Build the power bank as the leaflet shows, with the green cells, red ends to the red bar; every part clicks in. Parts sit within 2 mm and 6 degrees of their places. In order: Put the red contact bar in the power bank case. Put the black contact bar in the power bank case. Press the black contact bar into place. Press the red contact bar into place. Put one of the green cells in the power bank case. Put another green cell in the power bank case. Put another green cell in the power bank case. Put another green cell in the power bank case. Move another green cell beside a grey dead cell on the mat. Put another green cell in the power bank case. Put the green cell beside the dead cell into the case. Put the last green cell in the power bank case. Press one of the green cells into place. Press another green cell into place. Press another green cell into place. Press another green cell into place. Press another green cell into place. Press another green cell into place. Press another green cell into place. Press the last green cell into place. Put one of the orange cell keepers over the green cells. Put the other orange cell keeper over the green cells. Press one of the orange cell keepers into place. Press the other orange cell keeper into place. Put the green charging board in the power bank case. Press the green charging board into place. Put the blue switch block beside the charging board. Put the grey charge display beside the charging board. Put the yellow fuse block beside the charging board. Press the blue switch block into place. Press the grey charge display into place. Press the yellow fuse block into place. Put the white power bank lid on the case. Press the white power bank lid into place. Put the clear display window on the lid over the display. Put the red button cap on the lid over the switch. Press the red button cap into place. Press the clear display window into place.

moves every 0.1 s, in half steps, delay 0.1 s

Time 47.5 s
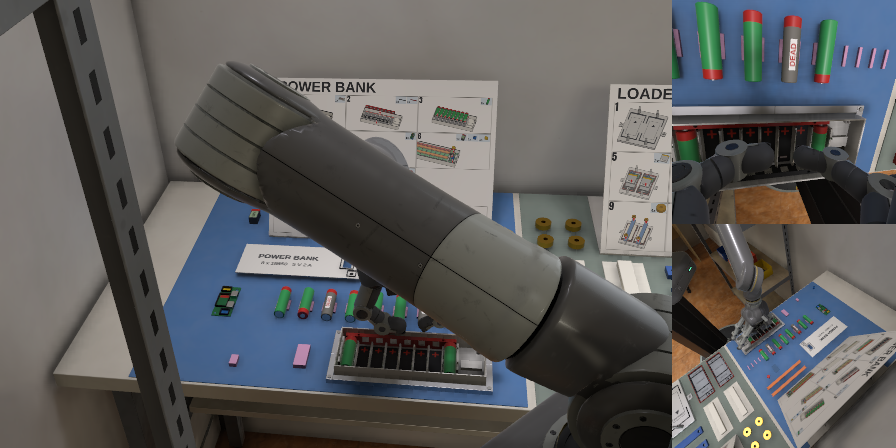C535 R510697473521598496597479485017t500478658i530621660m500519660r470623659e475576395

R394500561501500504500r500502498
R394500561
R394500561501500504500r500505496
R396502559
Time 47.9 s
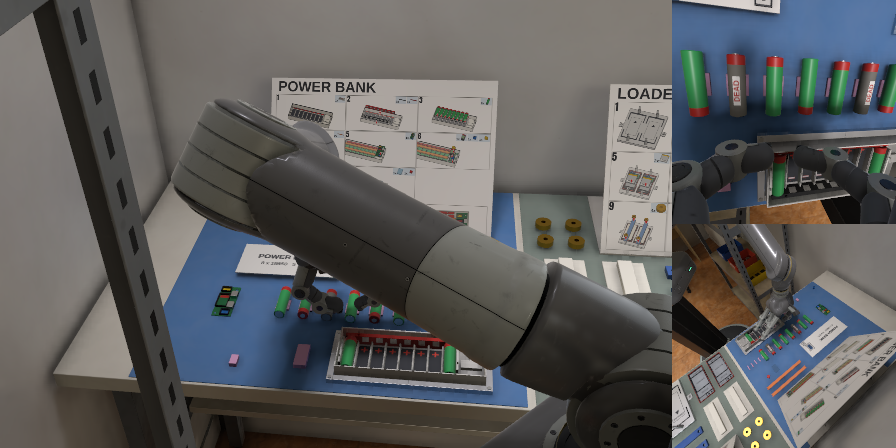C535 R489697484520598496597480485017t500478658i530625657m500519660r470621660e474586400

R405502554502500506500r500503497
R418504546
R443510532
R469516519
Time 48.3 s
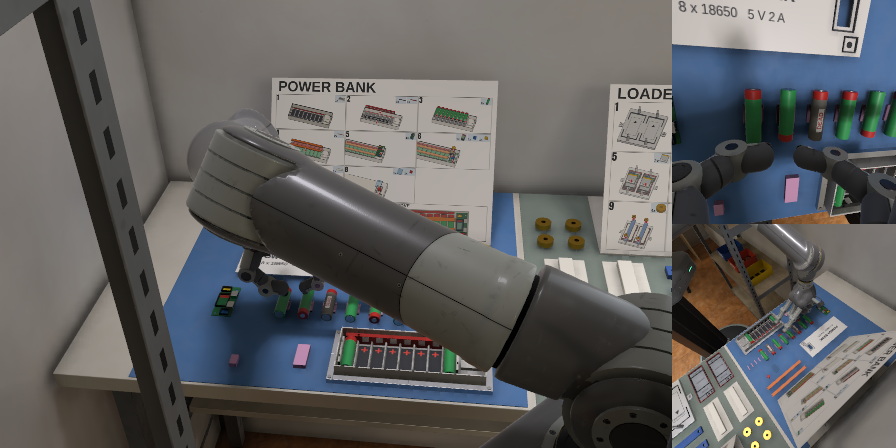C535 R469698495518598497597481485017t500478658i530625657m500519660r470625657e475595408

R488510510
hold
hold
hold
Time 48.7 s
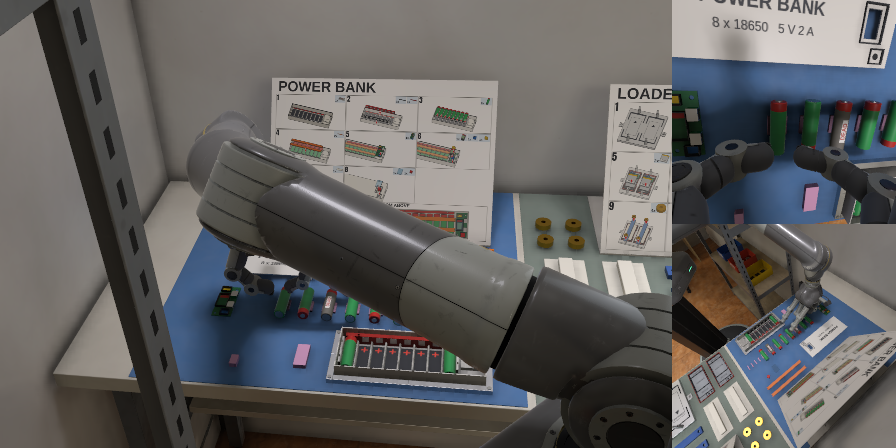C535 R466700497518598497597482485017t500478658i530625657m500519660r470625657e475597409

R501514504
R502526512e501526507
R503530513
R503526510
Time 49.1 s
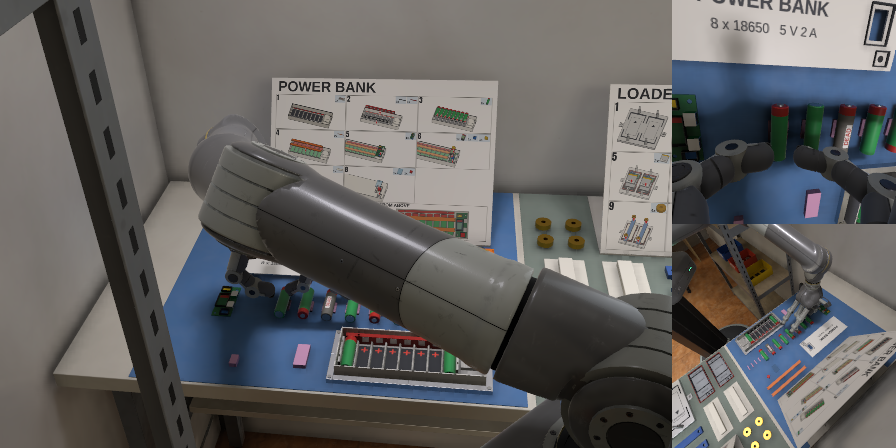C535 R466704498517598497597482485017t500478658i530625657m500519660r470625656e475601411

R501522504
R500516503
R498508501
hold
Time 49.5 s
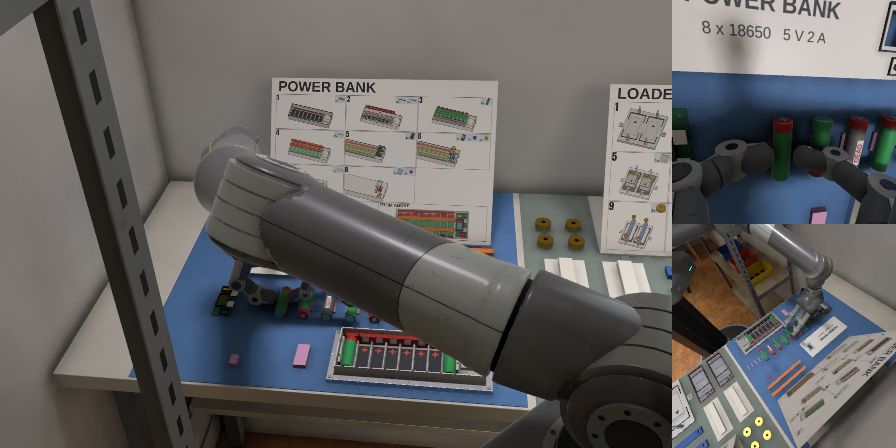C535 R466708500517598497597482485017t500478658i530625657m500519660r470625656e476604412

hold
Rt500504500m500496500
Rt500505500m500495500
Rt500505500m500495500
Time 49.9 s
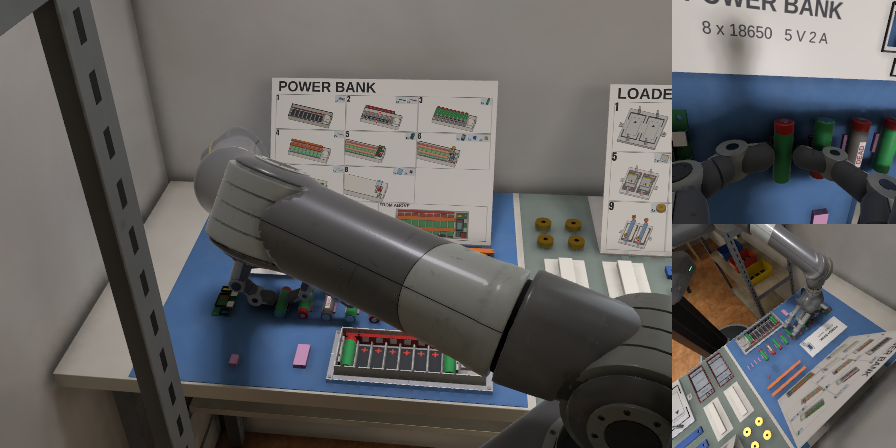C535 R466708500517598497597483485013t500481658i530625657m500516660r470625656e476604412

Rt500501500m500495500
Rt500500499m500497498r500498502
Rt500501498i500496503r500493506
Rt500503498i500494505m500496497
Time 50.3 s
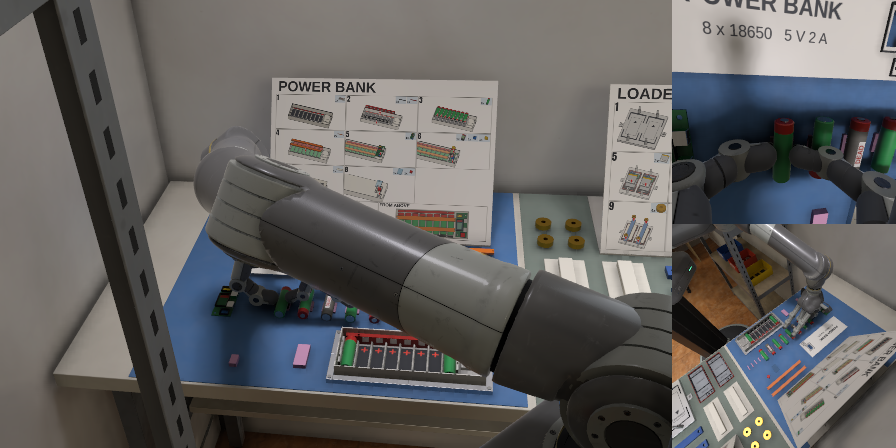C535 R466708500517598497597483485011t500480658i530624658m500515660r470623658e476604412

Ri500493506m500496498r500492506
Ri500492506r500492506
Ri500493505r500492506
Rr500493505
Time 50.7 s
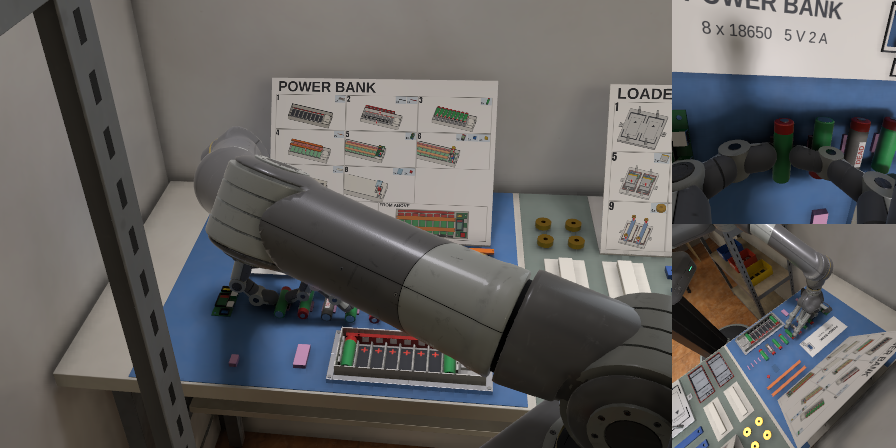C535 R466708500517598497597483485011t500481658i530614665m500515660r470613666e476604412

R500498500i500495503r500495503
R502488499i500495503
R503474497
R515458490
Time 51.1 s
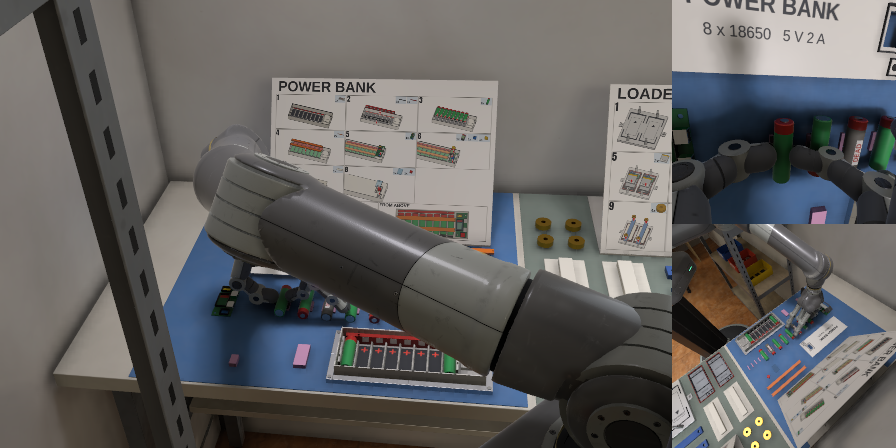C535 R467705499517598497597483485011t500481658i530609669m500515660r470608669e476602411

R534450479
R563462460499500498500
R589482444
R601496436499500496500
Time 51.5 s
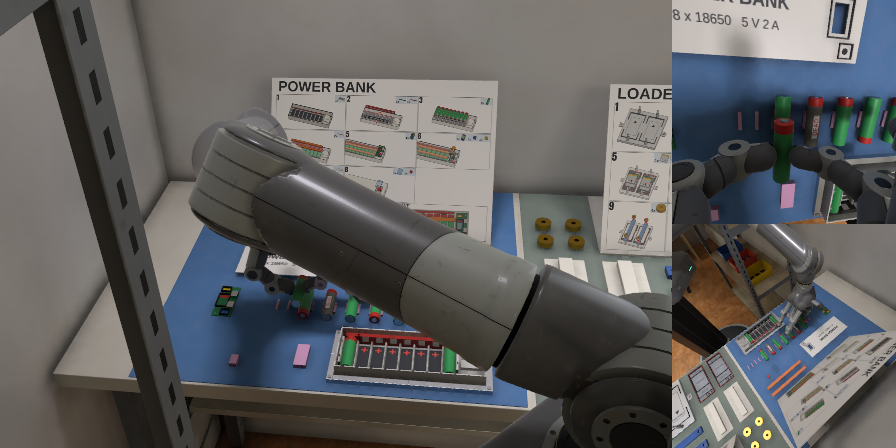C535 R480698491517598497597483485011t500481658i530608669m500515660r470608669e474589403

R602498435
R602500435499500496500e499460464
R602500435499500496500e501466470
R601500436499500496500
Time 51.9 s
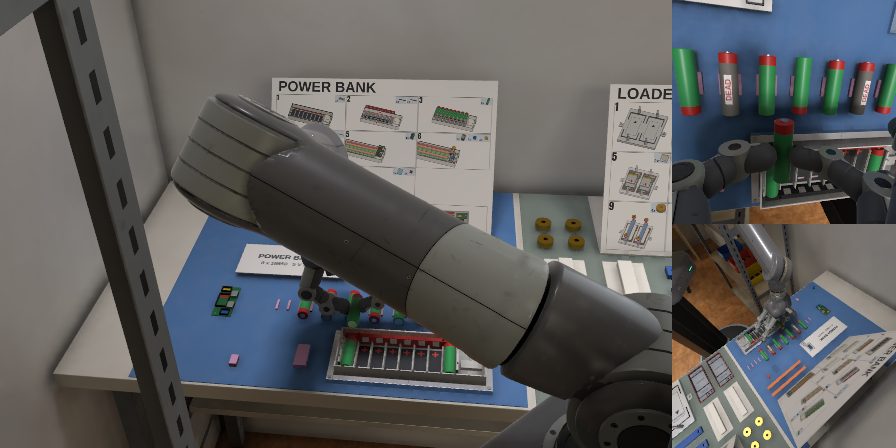C535 R505698475519598498597481485011t500481658i530608669m500515660r470608669e474578395

R599500437499500496500
R593500443
R577502451499500496500
R553510466
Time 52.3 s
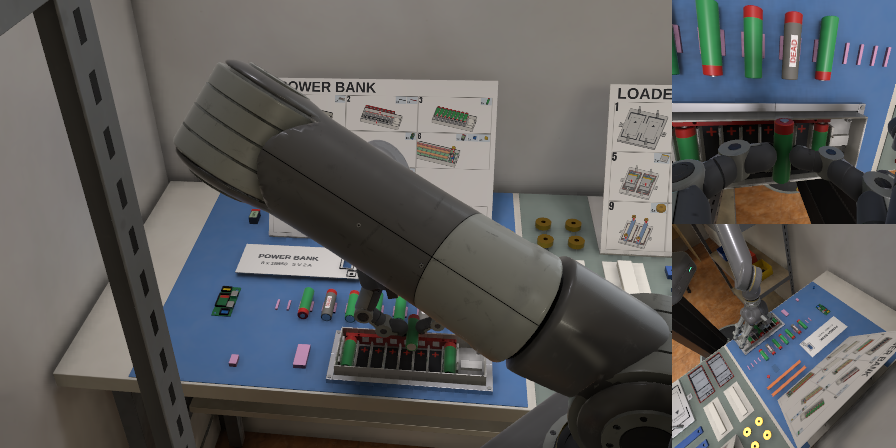C535 R523698464521598497597479486011t500481658i530608669m500515660r470608669e478570393

R530516480497502497500
R515518493
R504516499
R498516501
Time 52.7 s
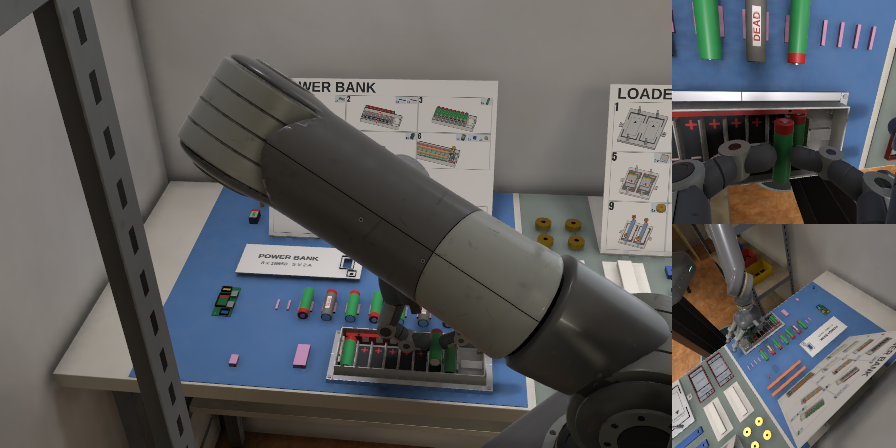C535 R527702461522597496596478485011t500481658i530608669m500515660r470608669e478572395

R499516498
R499510496
R499502493
hold
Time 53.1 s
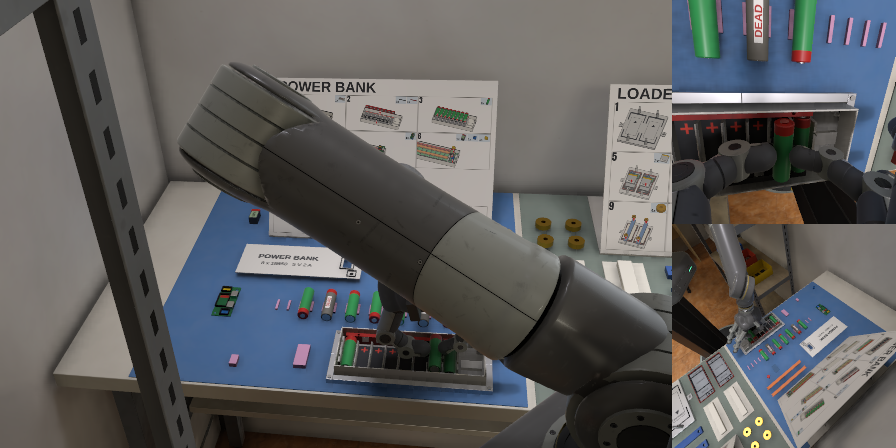C535 R527704461522597496596477485011t500481658i530608669m500515660r470608669e477573396

R500502500
R500506500
R500508500
R501506502
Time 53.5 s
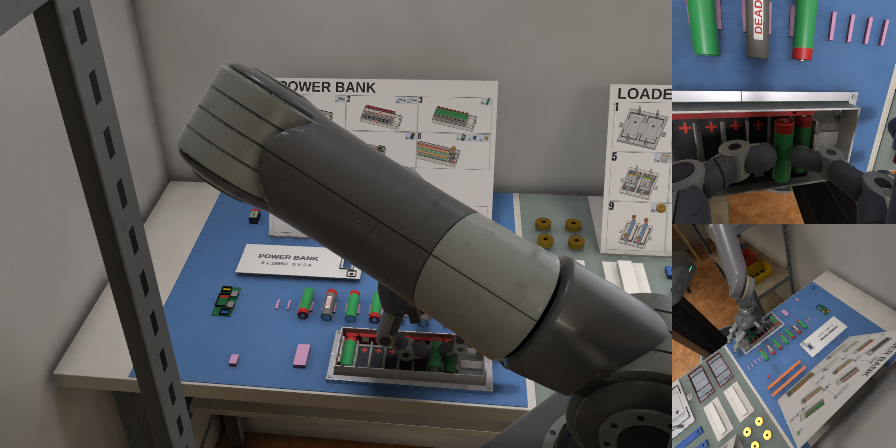C535 R527705461522597496596477485011t500481658i530608669m500515660r470608669e477574396

hold
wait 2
Rt500502499m500498499
R500498500t500501500m500499500
R500486500t500498500m500502500
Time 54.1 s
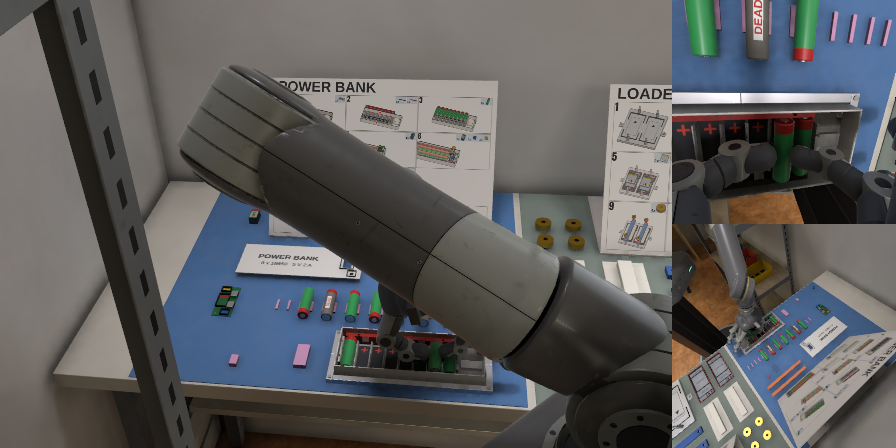C535 R527705461522597496596477485011t500481658i530608669m500515660r470608669e477574396

R494472502t500497500m500503500
R476466515i500505497m500504500r500505497
R453468532501500502500t500499500i500511493r500511493
R428482551i500512491r500512491
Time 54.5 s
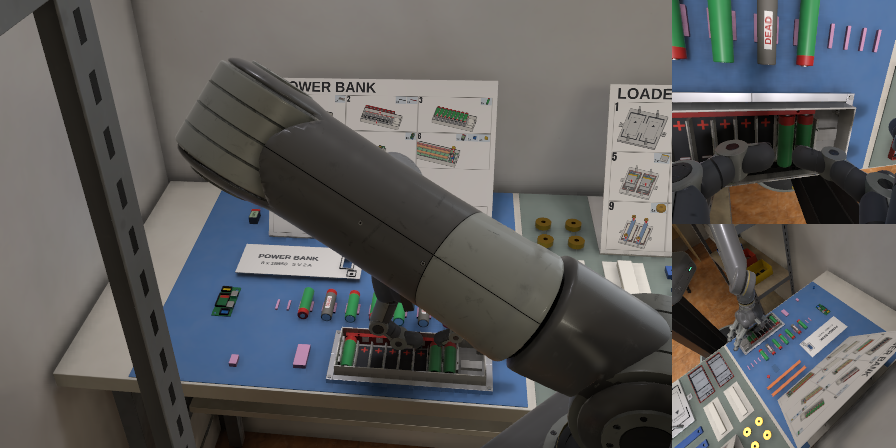C535 R521698464522598497596478485017t500478658i530613666m500518660r470613666e477571393

R409494563500500503500i500510492r500510492
R401500568i500505495r500505495
R401500568501500504500i500506495r500503497
R401500568r500503497e493542526
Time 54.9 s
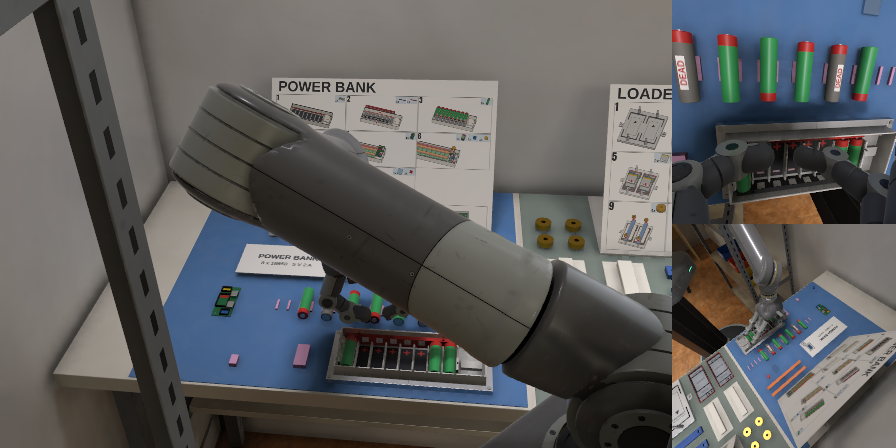C535 R497698481520598497597480485017t500479658i530620661m500519660r470618663e475580397

R402500567501498504500i500503497r500506495e495548531
R411502562501498504500i500503497
R423504554501500504500r500507494
R447510537
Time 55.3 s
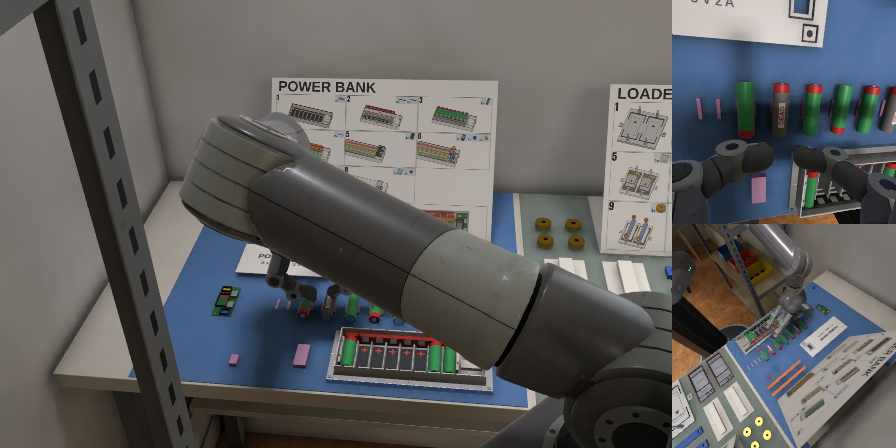C535 R480698492519598497597481485017t500479658i530623658m500519660r470623658e474590404

R470516520501500504500
R486512509
hold
hold
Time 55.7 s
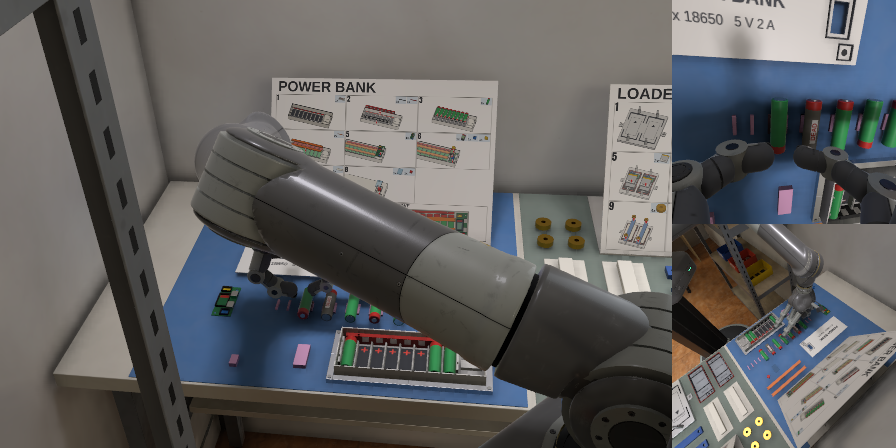C535 R476700495517598497597482485017t500479658i530624657m500519660r470624657e475593407

hold
R502512506
R503524513
R503528516
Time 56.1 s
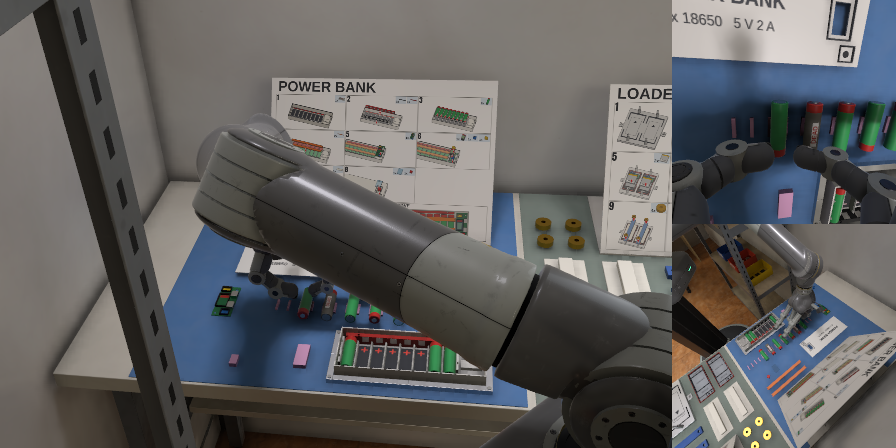C535 R476703496517598497597483485017t500479658i530624657m500519660r470624657e475595409

R502526512
R501520504
R501516502
hold
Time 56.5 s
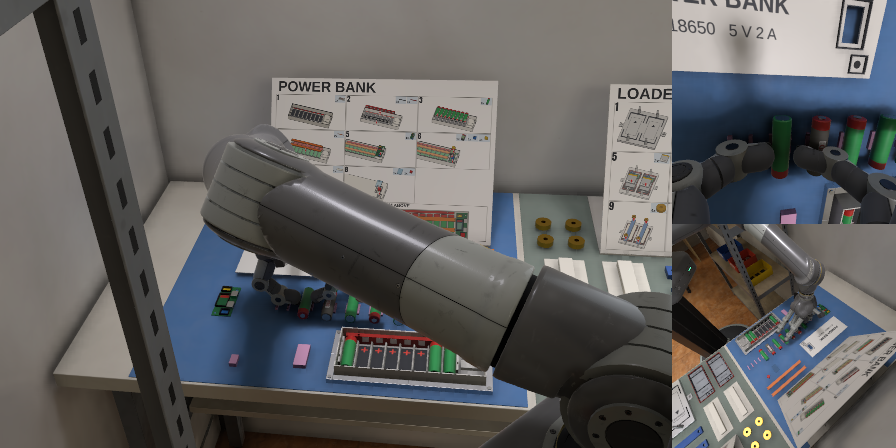C535 R476708498517598497597483485017t500479658i530624657m500519660r470624657e476599411

R500502500
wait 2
Rt500505500m500495500
hold
Rt500505500m500495500
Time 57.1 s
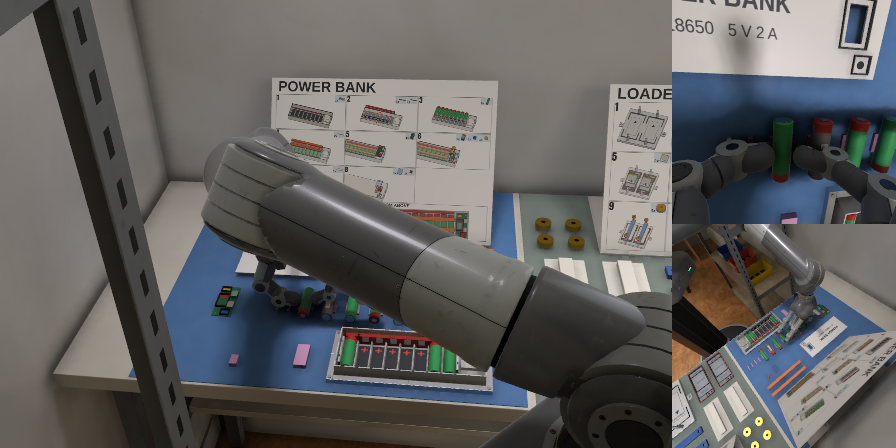C535 R476708498517599497597483485014t500480658i530624657m500517660r470624657e476599411

Rt500499500m500498500
Rt500501498i500498501m500497498r500499501
Rt500502498i500493506m500496498r500496504
Rt500503498i500493506r500494505
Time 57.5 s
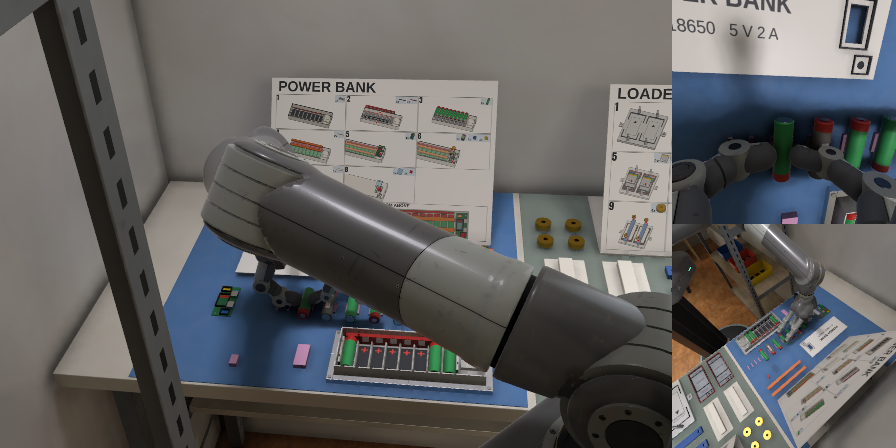C535 R476708498517599497597483485011t500480658i530623658m500515660r470624658e476599411

Ri500494505r500494505
R500500500i500492506r500495504
Ri500493505r500494504
Ri500493505r500495504
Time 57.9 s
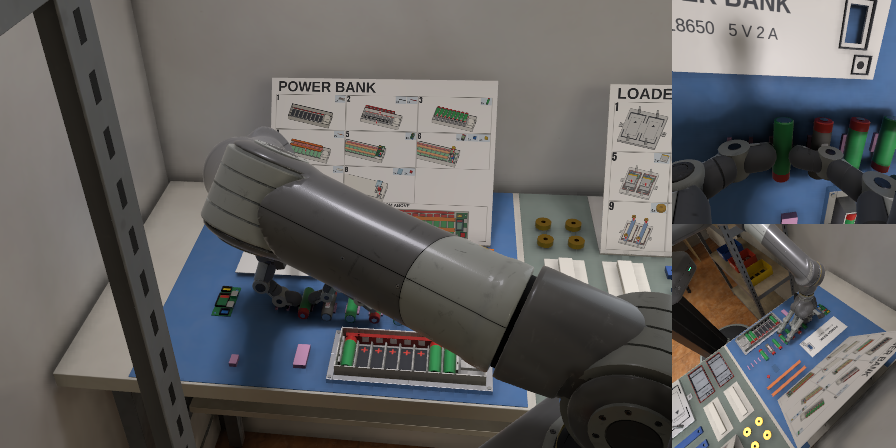C535 R476708498517599497597483485011t500481658i530614665m500515660r470617663e476599411

R500494500i500495503r500495503
R500482500r500495503
R502466496500490500500r500497502
R507452489500474500500r500497502
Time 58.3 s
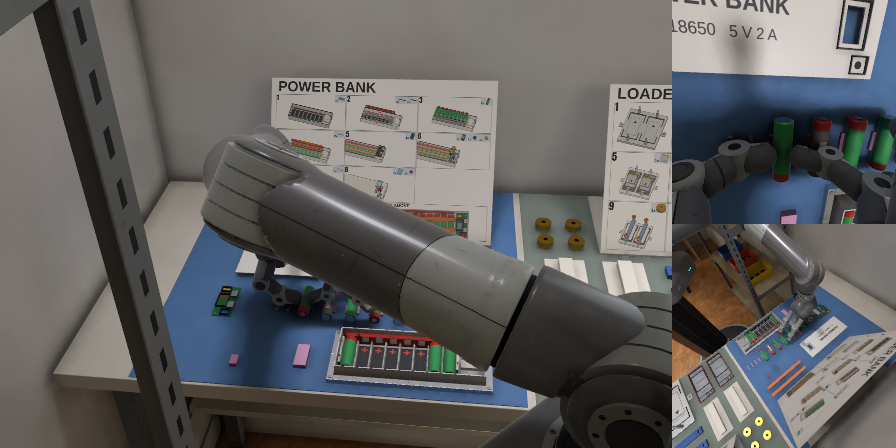C535 R476705498517598497598483486011t500481658i530608669m500515660r470610668e476596410

R513454481500452500500
R520474470500424497500
R523490465500408497500e504430458
R523496462500404497500
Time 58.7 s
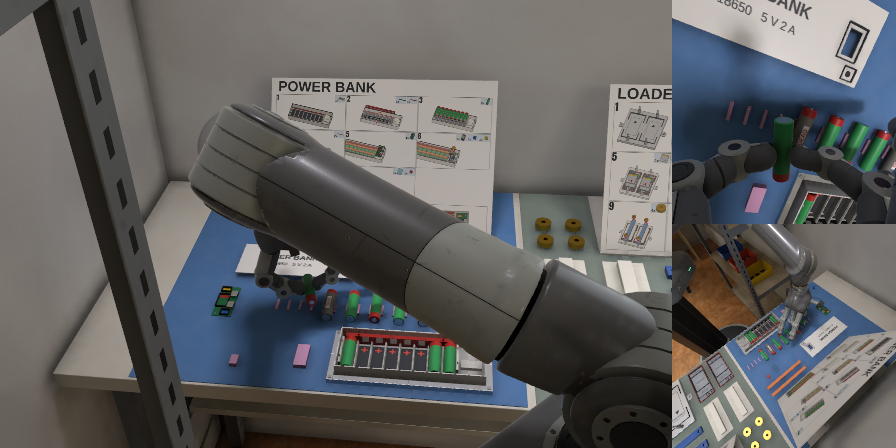C535 R480698493517598506593482531011t500481658i530608669m500515660r470609669e476581402

R526498462502404499500
R526500462502404499500
R526500465502406499500
R526500465502406499500
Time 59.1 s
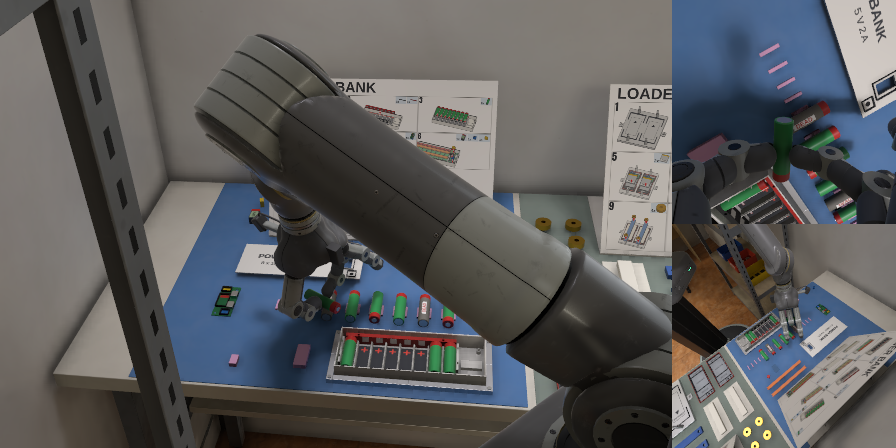C535 R485698485509598517547481586011t500481658i530608669m500515660r470609669e486562400

R527498467502408499500
R524498469502414499500
R521498472500420500500
R521500475498424501500
